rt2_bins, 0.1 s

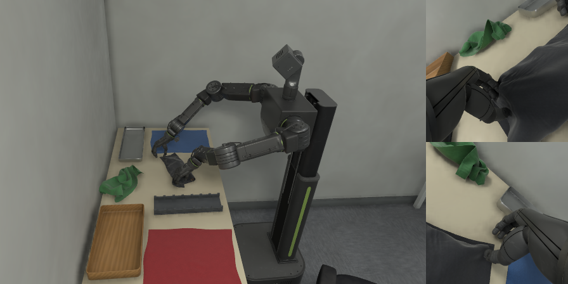R 642 -247 17, 0 10 -99, 100 4 0, 30, tips 13 18 104, 18 61 105, 3 61 105, -10 61 102, -23 63 92. L 535 -28 15, 2 -14 -99, -99 -14 0, 30, tips 12 -18 104, 18 -61 105, 3 -60 105, -11 -61 103, -23 -63 92. Base. Camera 636 1297 1069, -16 -84 -52, -99 14 7

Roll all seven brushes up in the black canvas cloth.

0 128 128 128 128 128 128 158 128 128 128 128 128 128 128 128 128 128 128 128 128 128 128 128 128 127 128 128 128 161 128 128 128 128 128 128 128 128 128 128 128 128 128 128 128 128 128 128
